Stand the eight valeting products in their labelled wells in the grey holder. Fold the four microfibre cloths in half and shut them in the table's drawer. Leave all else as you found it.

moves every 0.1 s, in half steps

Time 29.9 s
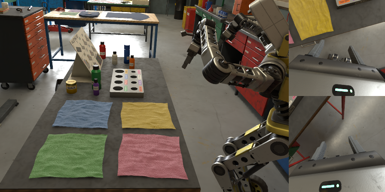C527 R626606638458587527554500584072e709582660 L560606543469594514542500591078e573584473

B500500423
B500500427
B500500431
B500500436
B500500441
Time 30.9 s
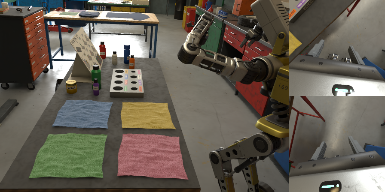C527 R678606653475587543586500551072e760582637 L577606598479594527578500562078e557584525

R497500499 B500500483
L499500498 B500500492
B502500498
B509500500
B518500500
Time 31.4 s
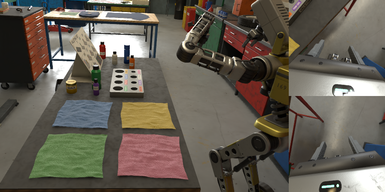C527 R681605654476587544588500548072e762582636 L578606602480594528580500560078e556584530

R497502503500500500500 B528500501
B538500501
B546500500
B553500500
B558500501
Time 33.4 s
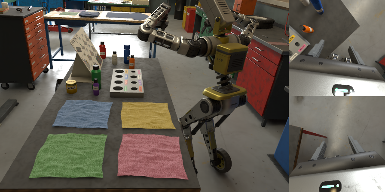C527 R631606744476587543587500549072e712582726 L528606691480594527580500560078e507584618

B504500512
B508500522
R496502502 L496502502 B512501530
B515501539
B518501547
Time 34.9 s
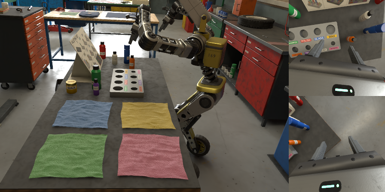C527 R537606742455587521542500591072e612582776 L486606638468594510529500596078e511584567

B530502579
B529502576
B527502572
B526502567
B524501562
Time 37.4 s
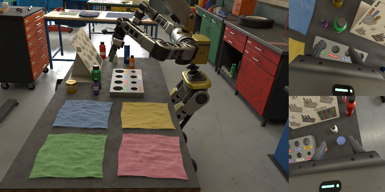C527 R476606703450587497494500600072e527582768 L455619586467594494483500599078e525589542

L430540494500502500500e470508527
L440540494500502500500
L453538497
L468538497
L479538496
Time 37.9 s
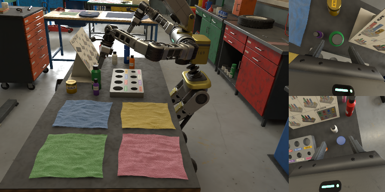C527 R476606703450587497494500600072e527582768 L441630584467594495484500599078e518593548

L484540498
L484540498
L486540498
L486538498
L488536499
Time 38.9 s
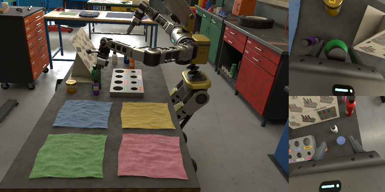C527 R476606703450587497494500600072e527582768 L435646584467594495484500599078e515600550

L500500500
hold
L500500500500500500496
hold
L500500500500500500496
hold
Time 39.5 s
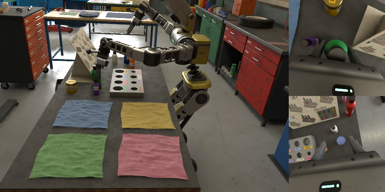C527 R476606703450587497494500600072e527582768 L435646584466594495484500599070e515600550

L500500500500500500496
hold
L500500500500500500496
hold
L500500500500502500496
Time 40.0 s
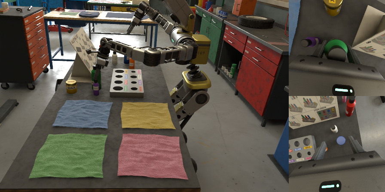C527 R476606703450587497494500600072e527582768 L435646584466594495484500599062e515600550

hold
L500500500500500500496
hold
L498500501500500500496
hold
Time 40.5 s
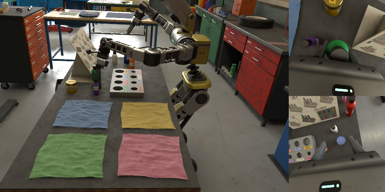C527 R476606703450587497494500600072e527582768 L435646583467594495485500599055e516600550

L499500503501500502496
hold
L500500500500500500505
hold
hold
L500494500
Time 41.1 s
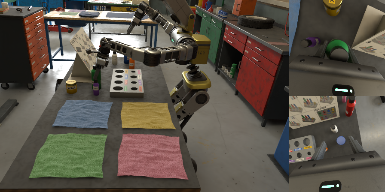C527 R476606703450587497494500600072e527582768 L435646584466594495485500599054e515600550

L500486500
L500472500e502484499
L500462500e499476503
L500452500
L502452499
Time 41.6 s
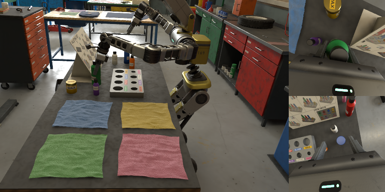C527 R476606703450587497494500600072e527582768 L435638584466594495485500599054e515596551

L509452496
L521464493
L535474486
L550486480
L563494474
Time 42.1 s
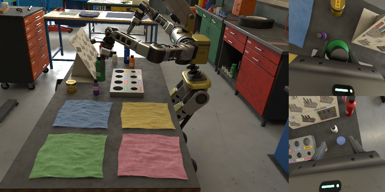C527 R476606703450587497494500600072e527582768 L442631581466594495485500599054e520594546

L569498473
L571498472
L571498472e556498459
L569500473
L564502476
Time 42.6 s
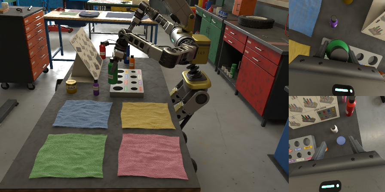C527 R476606703450587497494500600072e527582768 L463631572466594495485500599054e536595533

L548508480
L534512487
L517516494
L506518499
L502514499
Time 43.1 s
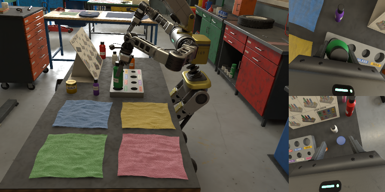C527 R476606703450587497494500600072e527582768 L469635570466594495485500599054e543597529

L500508500
L500502500
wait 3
L501498497
L500502496
L500504496
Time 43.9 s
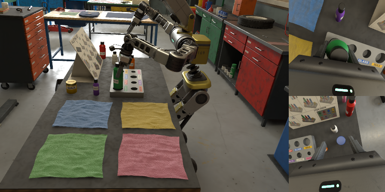C527 R476606703450587497494500600072e527582768 L469636569466594495485500599054e544598529

L502508499
L502510499
L500510500
L500510500
L501506502
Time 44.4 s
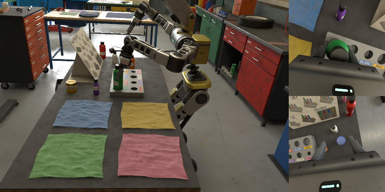C527 R476606703450587497494500600072e527582768 L469639569466594495485500599054e544598529

L502504499
hold
hold
hold
L501500502
L500504500
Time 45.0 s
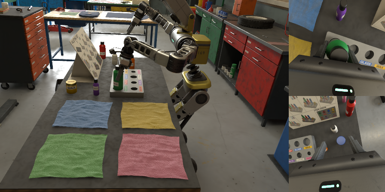C527 R476606703450587497494500600072e527582768 L469640569466594495485500599054e544599529

L500508500
L500512500
L501514502
L501514502
L500510500
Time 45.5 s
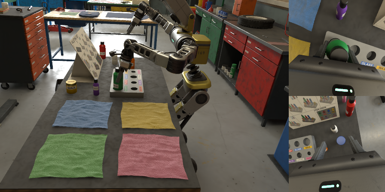C527 R476606703450587497494500600072e527582768 L469644569466594495485500599054e544600529

L500506500
hold
hold
L500502500500500500528
hold
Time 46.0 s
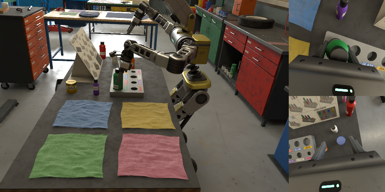C527 R476606703450587497494500600072e527582768 L469644569466594495485500599056e545600529

hold
hold
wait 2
R491504504 L500496500
R481510511 L500492500
R463520521 L500482500
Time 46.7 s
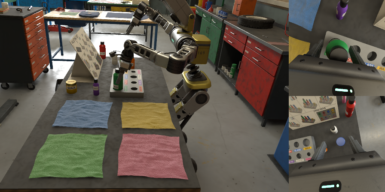C527 R474607704450587497494500600072e527583768 L469644569466594495485500599082e545600529

R448528530 L500474500
R436534538 L500466500
R430536540 L500464500
R430536540 L500462500
R430536538 L500460500
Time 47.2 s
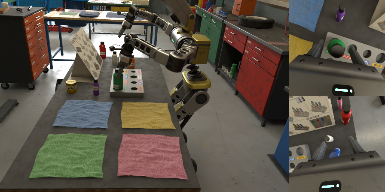C527 R459615712451587497494500600072e527589769 L469636569466594495485500599082e544598529

R430536538 L500460500e494480505
R430536538 L497460499
R430536540501502502500 L494462496501500502500
R433536537 L489464494500498504500
R441536529e481508487 L479466488497498508500
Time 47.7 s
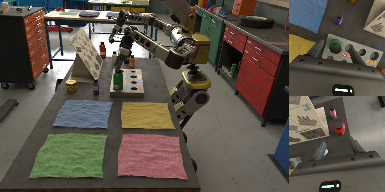C527 R440625723450587498495500600072e522593767 L468625569465594495485500599082e542594530

R452536520e483506488 L470468483497498512500
R463536510e483508488 L462470478498496516500
R472538502e483510488 L458470475497496519500
R478538499 L456470476496496520500
R478538499 L455470474496496520500
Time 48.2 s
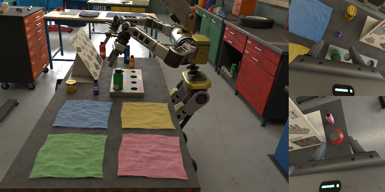C527 R428636727450587498495500600072e518595764 L458616563452587491482500598082e541593531

R478538499 L455470474497496517500
R478536499 L458472475497496517500
R479536498 L462474478497496517500
R482532499 L468478482498498514500
R488524499 L476486487498498510500
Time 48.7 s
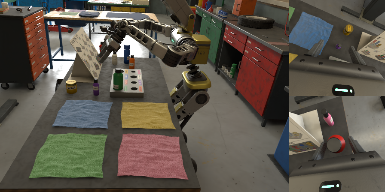C527 R423645727450587498495500600072e514599761 L447609557440579487478500598082e539592532

R493514499 L488492492499498507500
R496506500 L495496498
L499498498
hold
hold
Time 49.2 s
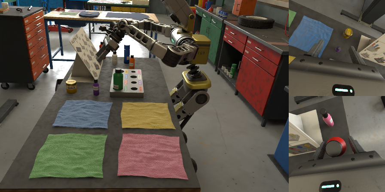C527 R421648726450587498495500600072e513600760 L445607555437577486477500597082e539592532

R500498500500500500496
hold
R500500500500500500496
hold
R500500500500500500496
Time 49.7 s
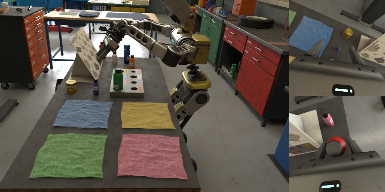C527 R421648726450587498495500600060e513600760 L445607555437577486478500597082e539592532

hold
R500500500500500500496
hold
R500500500500500500496
hold
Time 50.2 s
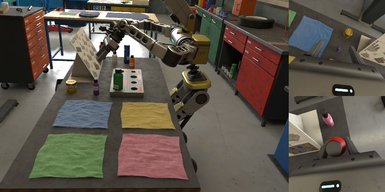C527 R421648726450587498495500600052e513600760 L445607555437577486477500597082e539592532

R500500500500500500496
hold
R500500500500500500496
hold
R501500502500500500496
hold
R500500500500500500505
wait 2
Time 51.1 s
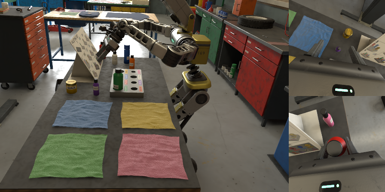C527 R421648726450587498495500600048e513600760 L445607555437577486477500597082e539592532

R501494502
R503484501
R504466498
R505454498
R506446499
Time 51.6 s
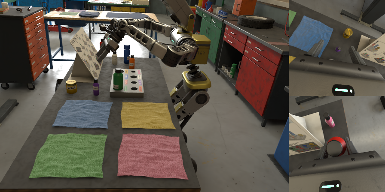C527 R422640726450587498495500600048e514598760 L445608555437577486477500597082e539592532

R508444499
R510444489500498500500
R514446478500494500500 L500500500
R521450460500490500500
R528454446500486500500
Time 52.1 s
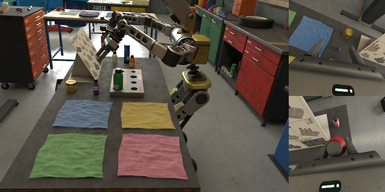C527 R427626720450587495490500599048e514593760 L445607555437577486477500597082e539592532

R534456434500484500500
R534458430500482500500
R533464428500482500500e491474484
R532470424499482498500
R529482419500484500500
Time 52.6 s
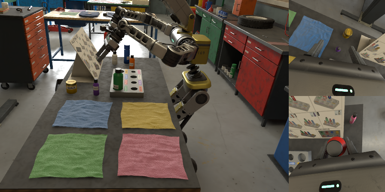C527 R435617703452587488475500597048e513587757 L445607555437577486478500597082e539592532

R527494413500484500500
R525502410500484500500
R524504408498484501500
R524506408498484501500
R526506407500484500500
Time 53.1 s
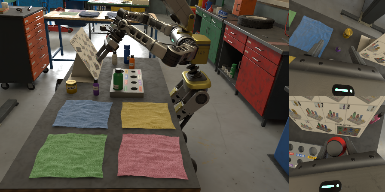C527 R442618676454587480460500591048e506586748 L445608555437577486477500597082e539592532

R526506407500484500500
R526506407500484500500
R525508410500484500500
R524506408500484500500
R526506407500484500500e481490438
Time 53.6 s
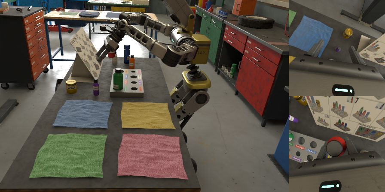C527 R449620650458587473446500584048e499585733 L445608555437577486477500597082e539592532

R526506407498484501500
R527506409498484501500
R525506410499484498500
R525508414500484500500
R527512418500486500500
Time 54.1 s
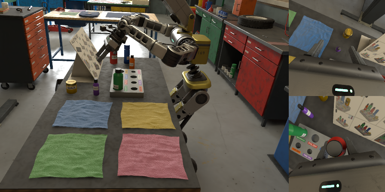C527 R456622626462587467434500575048e495584715 L445608555437577486477500597082e539592532

R526514422500488500500
R525516425500490500500
R524516428498490501500
R524516428498490501500
R524516428500490500500
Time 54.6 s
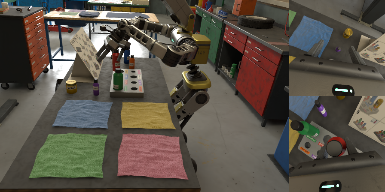C527 R462627607466587464428500569048e495586698 L445608555437577486477500597082e539592532

R526516427500490500500
R524516432500492500500
R520518443498492501500
R513520461
R508522479500496500500
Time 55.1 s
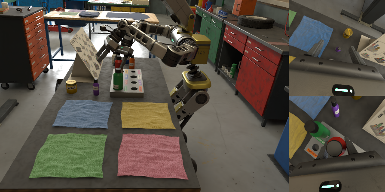C527 R468632591468586461423501564048e498589683 L445608555437577486477500597082e539592532

R503522492
R503520497
R500514500
R500508500
R501504502
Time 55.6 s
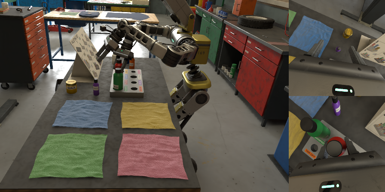C527 R468637590469587461422501563048e498592682 L445608555437577486478500597082e539592532

R501500502
hold
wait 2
R497500499
R497502499
R499506498
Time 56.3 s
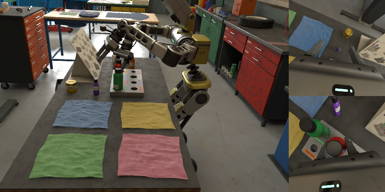C527 R468637590469587461422500563048e498592682 L445608555437577486477500597082e539592532

R500508500
R500510500
R500510500
R500508500
R500506500
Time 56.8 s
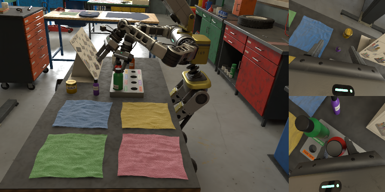C527 R467640589469587461422500563048e498593682 L445608555437577486477500597082e539592532

hold
R501500502
hold
hold
R500502500
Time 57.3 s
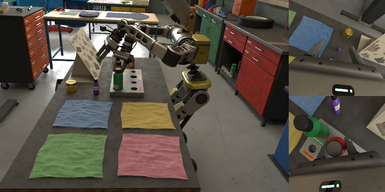C527 R468641590469587461422501563048e498593682 L445608555437577486478500597082e539592532

R500506500
R500510500
R500514500
R500516500
R502514499
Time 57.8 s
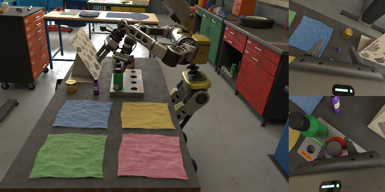C527 R467644590469587461422500563048e498595682 L445608555437577486478500597082e539592532

R503510501
R501508502
hold
hold
hold
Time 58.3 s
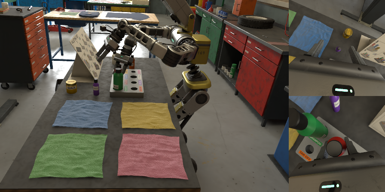C527 R468646590469587461422500563048e498596682 L445607555437577486478500597082e539592532

R500502500500500500522
hold
hold
hold
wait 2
R501494502
